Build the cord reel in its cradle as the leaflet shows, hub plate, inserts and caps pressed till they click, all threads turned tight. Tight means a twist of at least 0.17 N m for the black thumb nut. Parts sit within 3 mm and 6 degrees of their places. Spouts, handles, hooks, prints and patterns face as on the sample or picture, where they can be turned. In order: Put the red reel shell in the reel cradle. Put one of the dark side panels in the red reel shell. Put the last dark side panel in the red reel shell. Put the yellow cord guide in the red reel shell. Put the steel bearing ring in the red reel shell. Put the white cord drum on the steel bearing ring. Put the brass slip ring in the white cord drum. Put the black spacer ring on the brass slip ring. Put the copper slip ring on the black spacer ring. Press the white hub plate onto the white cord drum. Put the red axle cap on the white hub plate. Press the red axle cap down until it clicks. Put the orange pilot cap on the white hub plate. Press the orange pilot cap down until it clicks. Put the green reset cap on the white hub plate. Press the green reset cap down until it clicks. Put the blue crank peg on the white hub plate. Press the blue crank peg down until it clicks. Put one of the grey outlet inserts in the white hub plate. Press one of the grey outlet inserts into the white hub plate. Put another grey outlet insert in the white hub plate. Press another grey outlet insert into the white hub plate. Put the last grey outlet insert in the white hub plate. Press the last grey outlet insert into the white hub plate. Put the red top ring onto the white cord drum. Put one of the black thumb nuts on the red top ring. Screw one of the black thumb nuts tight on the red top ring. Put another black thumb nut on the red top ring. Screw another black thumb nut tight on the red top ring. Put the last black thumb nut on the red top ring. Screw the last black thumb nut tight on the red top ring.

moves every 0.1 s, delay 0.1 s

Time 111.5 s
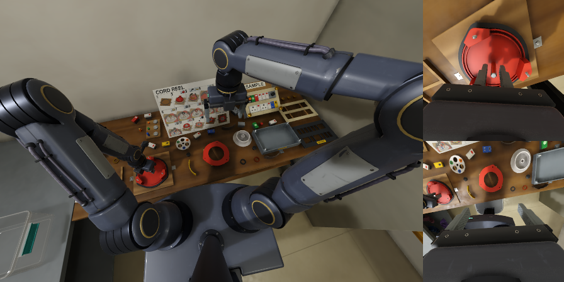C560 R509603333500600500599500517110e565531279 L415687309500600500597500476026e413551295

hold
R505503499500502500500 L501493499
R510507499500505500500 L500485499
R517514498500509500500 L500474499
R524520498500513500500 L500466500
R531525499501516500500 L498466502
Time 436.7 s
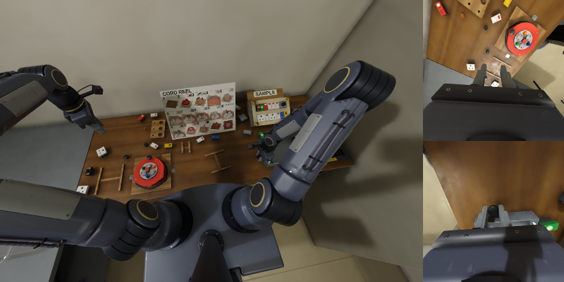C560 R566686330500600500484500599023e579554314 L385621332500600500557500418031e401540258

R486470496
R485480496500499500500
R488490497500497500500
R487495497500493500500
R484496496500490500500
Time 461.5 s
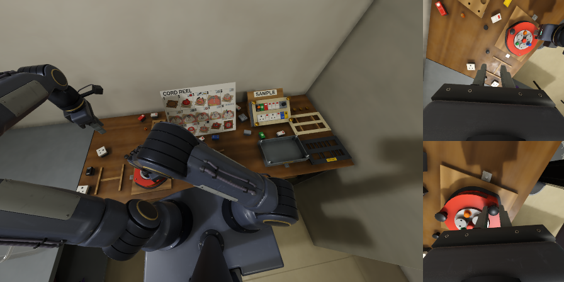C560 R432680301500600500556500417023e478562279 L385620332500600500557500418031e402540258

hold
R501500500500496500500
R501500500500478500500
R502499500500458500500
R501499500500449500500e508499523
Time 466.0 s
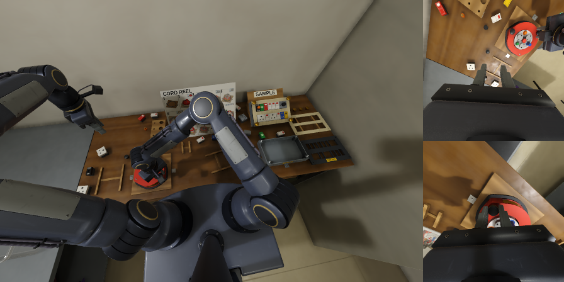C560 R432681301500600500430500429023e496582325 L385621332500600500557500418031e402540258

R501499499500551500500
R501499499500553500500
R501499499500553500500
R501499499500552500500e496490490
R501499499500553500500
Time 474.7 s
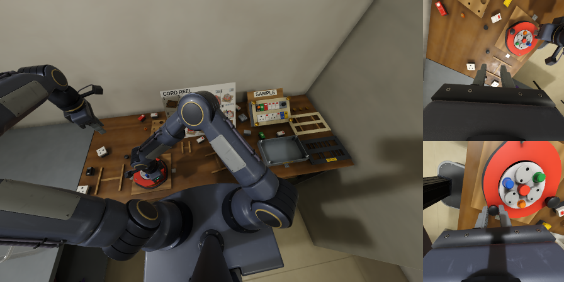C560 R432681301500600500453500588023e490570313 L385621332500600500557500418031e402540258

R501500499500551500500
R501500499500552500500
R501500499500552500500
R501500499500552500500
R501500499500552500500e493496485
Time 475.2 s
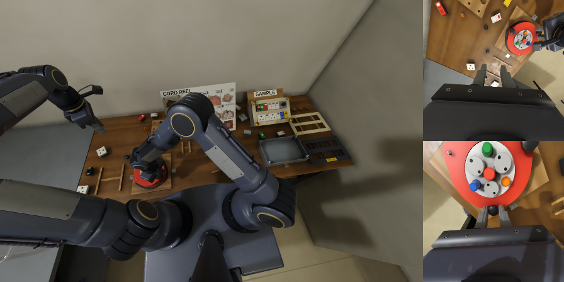C560 R432681301500600500547500588023e486565303 L385621332500600500557500418031e402540258

R501500499500552500500
R501500499500553500500
R501500499500552500500
R501500499500551500500
R501500499500552500500
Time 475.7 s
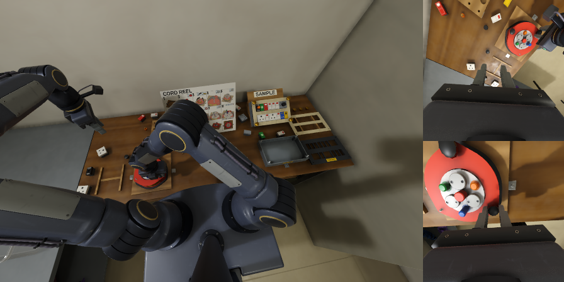C560 R432681301500600500600500509023e483562293 L385621332500600500557500418031e402540258

R501500499500554500500
R501500500500554500500
R502500500500550500500
R502500500500533500500
R501500499
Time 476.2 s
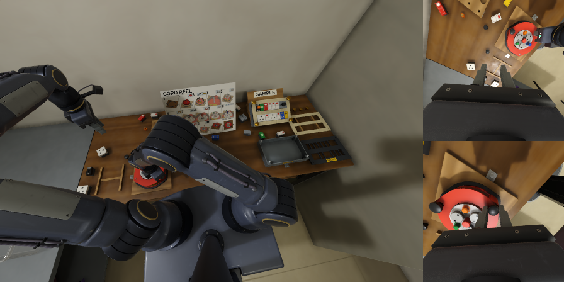C560 R432681301500600500566500425024e479562282 L385621332500600500557500418031e402540259

hold
hold
R501500499500501500510
R501500499500501500508
hold
hold
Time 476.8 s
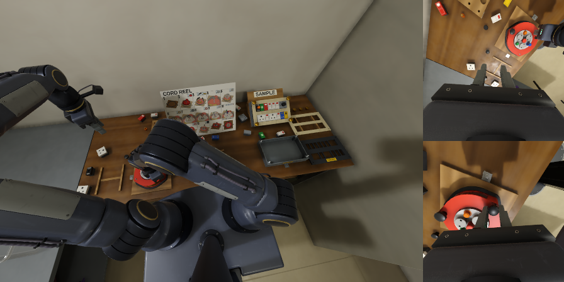C560 R432681301500600500557500418026e478562281 L385621332500600500557500418031e402540259

hold
hold
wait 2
R501493499 L501501499500498500500
R501485500 L500503499500495500500
R503475500 L500507499500490500500
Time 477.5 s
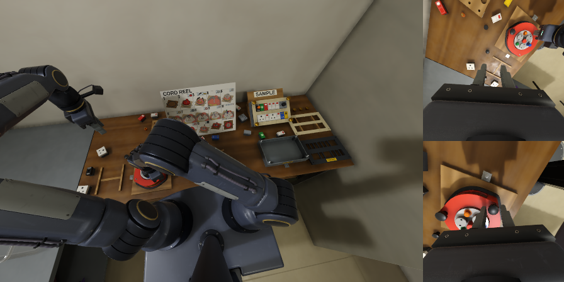C560 R432679301500600500557500418031e479561281 L385621332500600500558500419031e402540259

R505467501 L499510499500486500500
R510470503 L498513500500483500500
R514478505500499500500 L498514499500481501500
R518486507500497500500 L498515499500481501500
R523489509500494500500 L498515499500481500500
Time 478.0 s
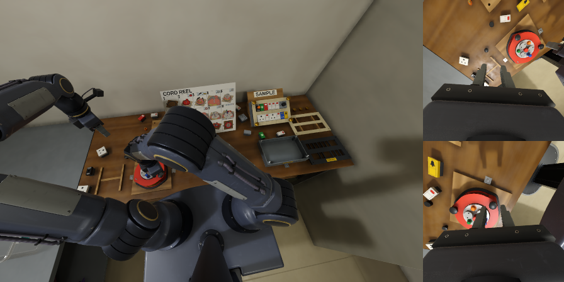C560 R437666303500600500558500418031e487552280 L384628332500600500580500440031e401541261

R533489513500492500500 L498515500501481500500
R541486517500491500500 L498514500501481500500
R545485519501491500500e534481515 L498514499500481500500
R547485519501491499500 L498515499500481500507
R547485519500491499500 L498515499500481500500
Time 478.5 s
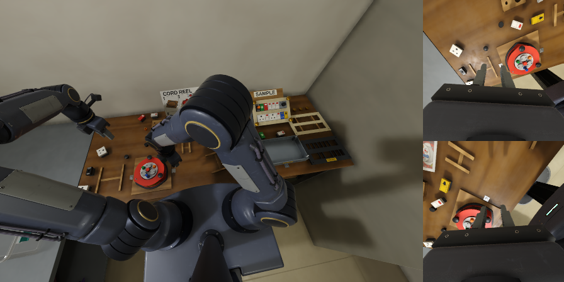C560 R457659312500600500570501428031e501543286 L382637332500600500596500472031e399543264

R547484519500491500500 L498514499500481500500
R547484520500491500500 L498514500500482500500
R548484520500491499500 L498514499500481500500
R547485519500492499500 L497514499501481501500
R547485520500492500500 L498515499500481500500
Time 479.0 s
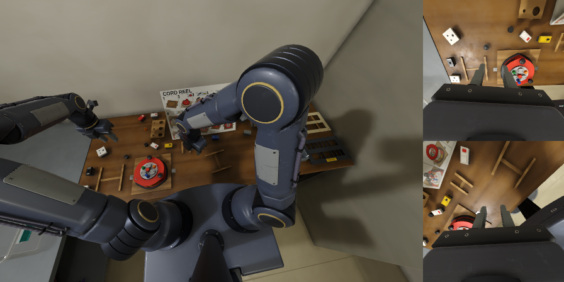C560 R482650323500600500581500441031e522535291 L380645332500600500600500508038e398545267

R547485520500491500500 L498515499500481500500e494507507
R547485519500491499500 L498514500500481500500
R547484519500491499500 L498515498500481500500
R547484520500491500500 L497514499501481501500
R546485520500491500500 L498514499500482500500
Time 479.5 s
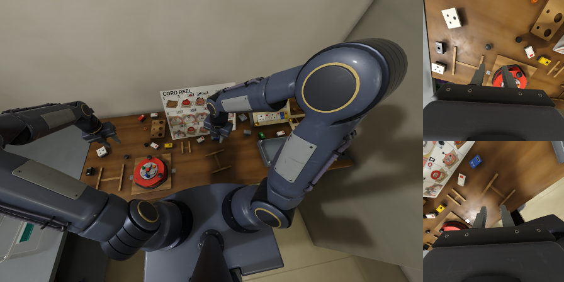C560 R507642334500600500590500456031e543531290 L378654332500600500590500543038e395548271

R547485520500491500500 L498515500500481500500
R547485520500491499500 L497515500500481500500
R547485519501491499500 L497514499500481500500
R546484519501491500500 L497514499501481500500
R547484520500491500500 L498515499501481500500
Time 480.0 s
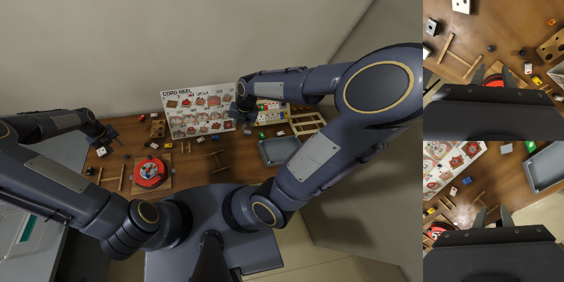C560 R532634346500600500596500472031e558531287 L376663332500600500568500573038e394551276

R546485519500491499500 L498515499500481500500
R546485519500491499500 L497515500500481500500
R547485520500491500500 L497515499500481500500
R546485519500491500500 L497514499500481501500
R543486517501491500500 L497514500500481501500
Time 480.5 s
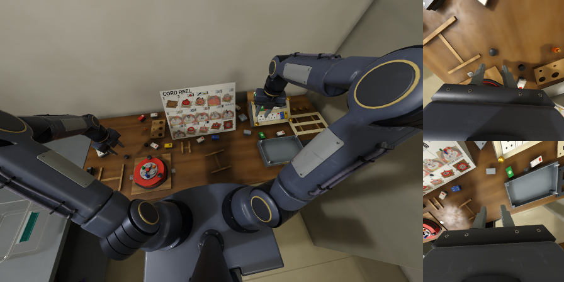C560 R558625357500600500599500489031e564532286 L374671332501600500538500593038e394555282

R536488515501492500500 L497515500500482500500
R526491511500495499500 L497515499500482500500
R515495506500497499500 L497515499501481500500
R508497502 L497514499501481500500
L497513499500483500500
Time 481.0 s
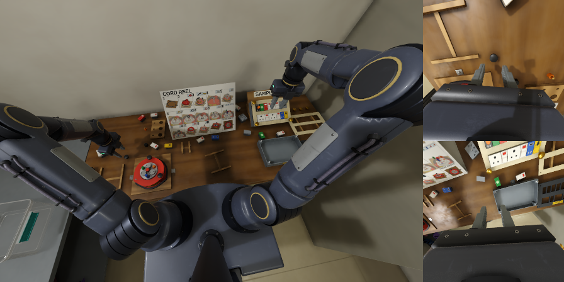C560 R572621363500600500600500499031e566534290 L372680332500600500502500600038e393559288

L498510499500486500500
L499507499500490500500
L500504499
L500504499500499500500
L500503499
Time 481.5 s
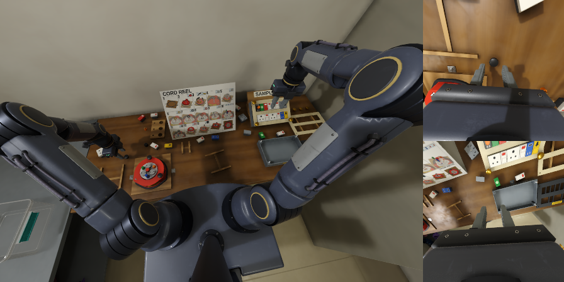C560 R572621364500600500600500499031e566534290 L372685332500600500484500599038e393562291

L500502499
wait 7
R500500499
hold
hold
hold
hold
hold
hold
L501504500
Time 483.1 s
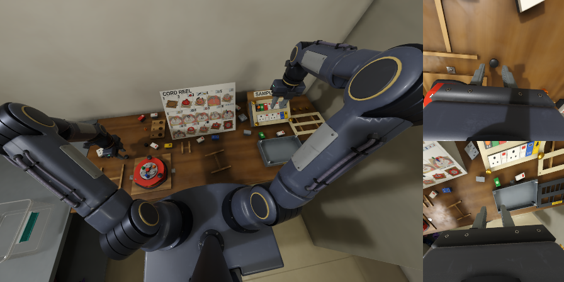C560 R572621364500600500600500499031e566534290 L371686332500600500484500599038e393563292

L501509500e495508503
L501515500
L500518500
L500515500
L501510499
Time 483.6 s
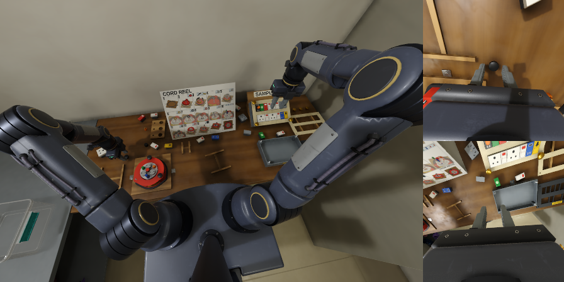C560 R572621364500600500600500499031e566534290 L372692333500600500484500599038e391568294

L501504499
hold
L500499499500500500473
hold
hold
hold
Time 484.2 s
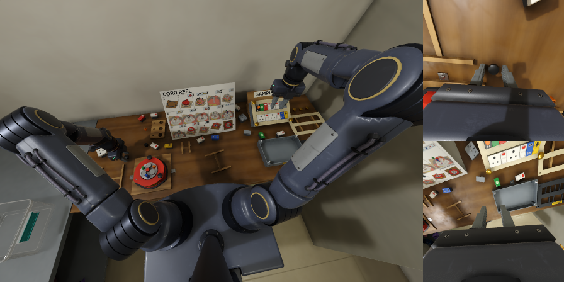C560 R572621364500600500600500499031e566534290 L372695333500600500484500599038e391570295

hold
hold
hold
hold
L501494499
L501487499
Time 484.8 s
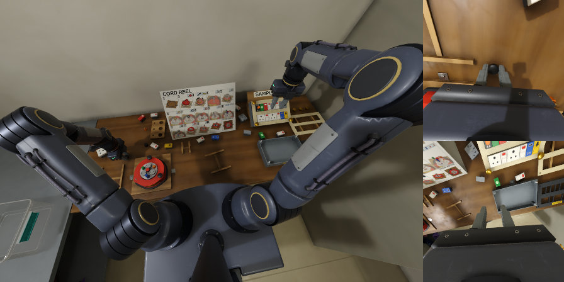C560 R572621364500600500600500499031e566534290 L372695333500600500484500599023e391570295

L500475499
L501465498
L507461491
L513463483
L521471473
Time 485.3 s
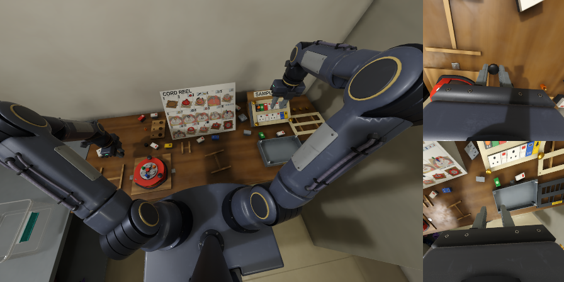C560 R572621364500600500600500499031e566534290 L374679330500600500484500599023e394559289

L527482465
L531487461
L531489460500500500500
L531490460
L530492461e512484474
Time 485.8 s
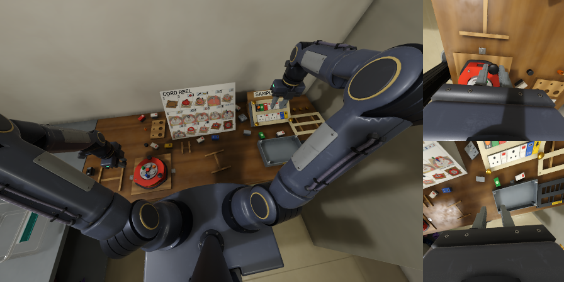C560 R572621364500600500600500499031e566534290 L389670311500600500484500599023e403544276

L526495467
L521499473
L514506483
L507513491
L502512496
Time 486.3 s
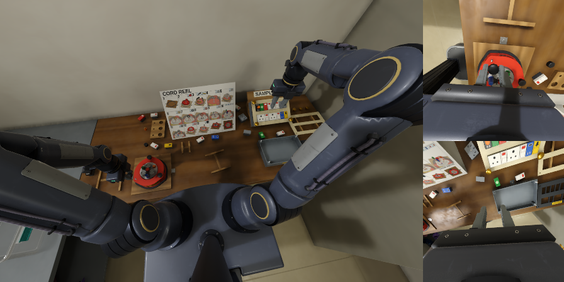C560 R572621364500600500600500499031e565534291 L400670297500600500484500599023e407538267

L500508498
L500505499
L500504499
L500502500
L500501500
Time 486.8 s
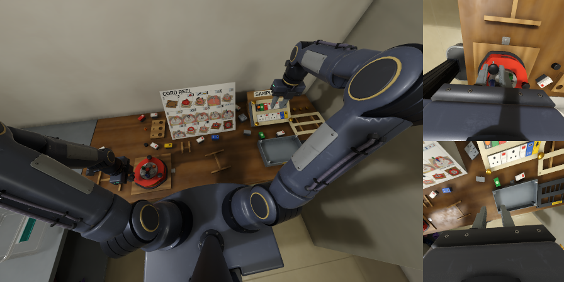C560 R572621364500600500600500499031e565534290 L400674297500600500484500599023e406541272

hold
hold
R500499499
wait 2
L501502499
L501504498
L501507498
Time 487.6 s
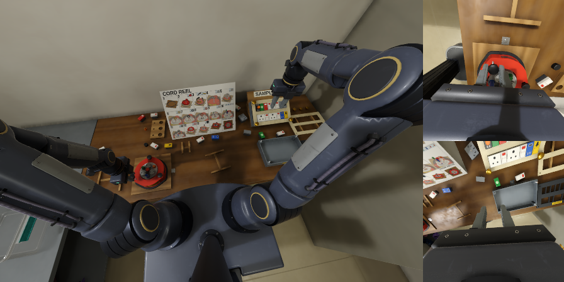C560 R572621364500600500600500499031e565534291 L400674297500600500484500599023e406541273

L501508499
L500507499
L500504499
L500503499
L500502499
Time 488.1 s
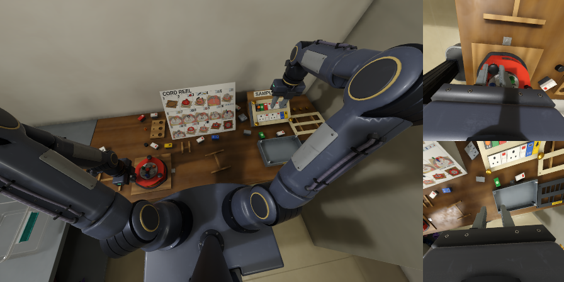C560 R572621364500600500600500499031e565534290 L401678297500600500484500599023e405544277

L500502499
L500502499
L500502499
L500502499
L500502499
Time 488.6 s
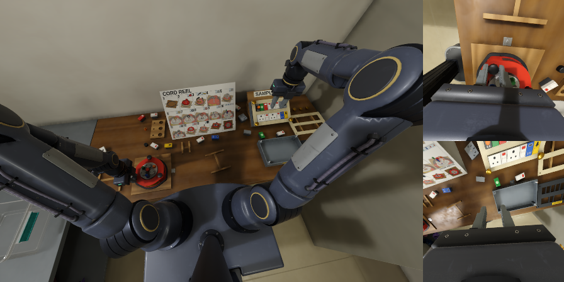C560 R572621364500600500600500499031e565534290 L400680297500600500484500599023e404545279

L500502499
hold
hold
L500501500500522500500
L500501500500544500500
L500501500501553500500
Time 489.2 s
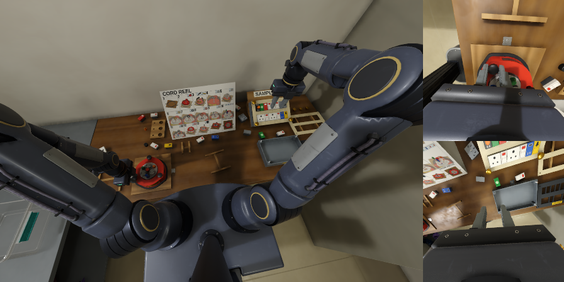C560 R572621364500600500600500499031e565534291 L400680297500600500495500600023e404545279

L500501500501553500500
L500501500500554500500
L500501500500553500500
L500501500501554500500e486505490
L500501500501554500500
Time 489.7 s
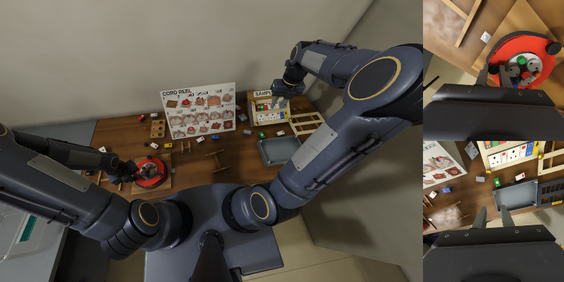C560 R572621364500600500600500499031e565534291 L400680297500600500581500559023e398546274

L500501500500554500500
L500501500500552500500
L501501500500554500500
L501501500500553500500
L501501499500554500500
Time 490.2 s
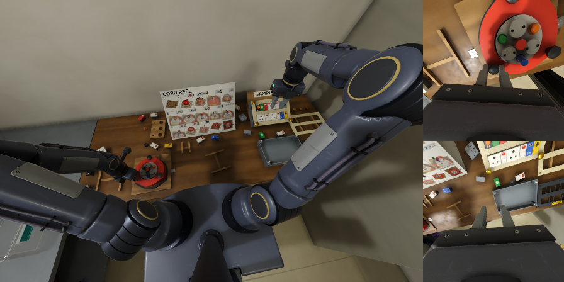C560 R572621364500600500600500499031e565534291 L400680297500600500594500465023e392549269

L501501499500553500500
L501501499500553500500e490507492
L501501499500553500500
L501501499500554500500
L501501499500553500500
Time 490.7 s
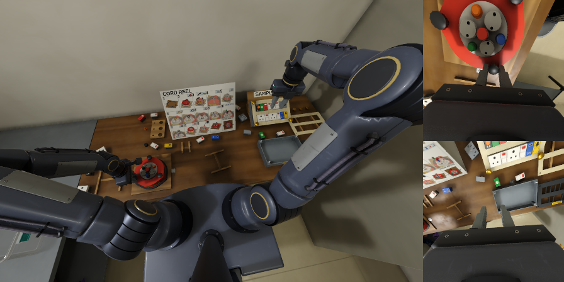C560 R572621364500600500600500499031e566534291 L400680297500600500521500402023e388551264

L501501499500554500500
L501501499500553500500
L501501499500554500500
L501501499500549500500
L501501499500530500500e494505495
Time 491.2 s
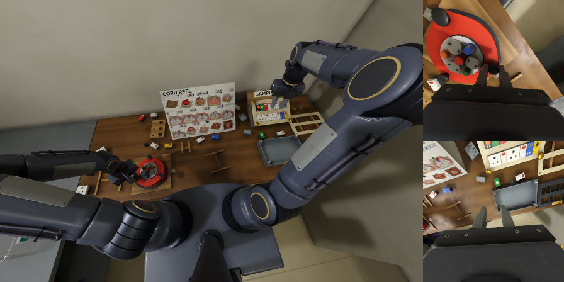C560 R572621364500600500600500499031e565534291 L400680297500600500430500429023e385553261

L501501499500512500500
hold
hold
L501501499500500500510
L501501499500500500508
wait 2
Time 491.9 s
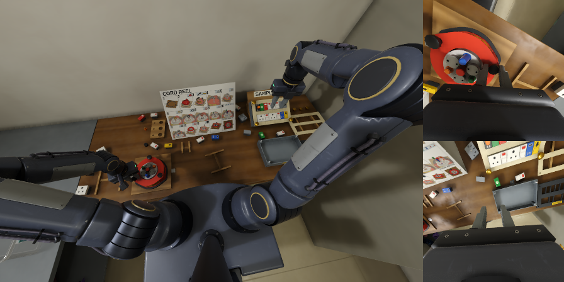C560 R572620364500600500600500499031e565534291 L400680297500600500413500451023e384554260

hold
hold
L500499499501497500500
L500499499501478500500
L500499499500458500500
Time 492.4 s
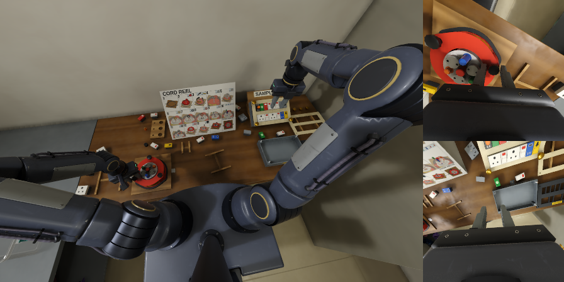C560 R572620364500600500600500499031e566534291 L401680297500600500414500449031e384555260

L500499499500450500500
L500499499500449500500
L501499499500448500500
L501498500500449500500
L500499499500448500500
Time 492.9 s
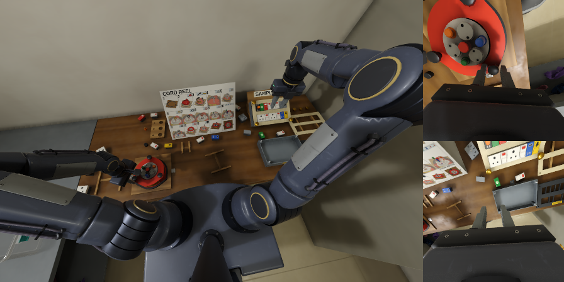C560 R572620364500600500600500499031e566534291 L401680297500600500485500401031e387552263

L500499499500448500500e504497505
L500499499500447500500
L500500499500447500500
L501500500500447500500
L501499500500449500500
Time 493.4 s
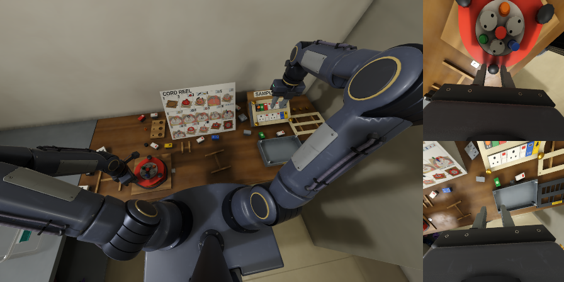C560 R572621364500600500600500499031e566534291 L401680297500600500575500434031e391550267

L500499499501449500500
L500500499501448500500
L500500499500449499500
L500499499500449499500
L501499499500448500500
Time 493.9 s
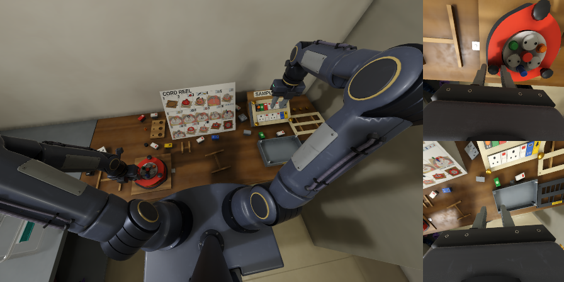C560 R572621364500600500600500499031e565534291 L400680297500600500597500524031e395547271

L501500499500449500500e509498509
L500500499500449500500
L500499499500448500500
L501499499500448500500
L501500499500449500500
